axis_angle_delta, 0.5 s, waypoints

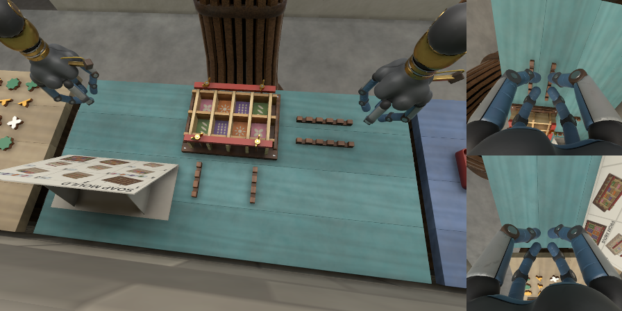R 426 -448 987, 1 0 -100, 71 -70 1, 28, tips 0 -24 178, 24 0 179, 0 24 179, -24 0 179. L 423 447 987, 0 0 -100, 60 80 0, 28, tips 0 24 179, 23 0 179, 0 -24 179, -24 0 179. Base. Camera 804 115 1604, -32 -9 -94, -11 99 -6

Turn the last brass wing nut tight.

done
